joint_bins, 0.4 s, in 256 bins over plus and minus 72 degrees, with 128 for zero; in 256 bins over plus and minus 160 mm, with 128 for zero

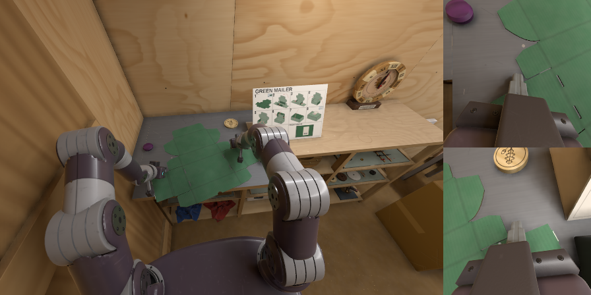R joints 4 32 53 56 -57 -2 55, 646 -220 918, 64 -2 -77, -3 -100 0, 0. L joints 7 37 23 106 -40 -27 15, 543 180 918, 59 -22 -78, -35 -94 0, 0. Torso joints 745. Base. Camera 22 -15 1619, 65 -13 -75, -19 -98 0

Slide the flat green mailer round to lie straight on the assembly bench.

130 101 164 120 131 126 123 0 128 126 129 130 129 127 127 0 128 128 128 128
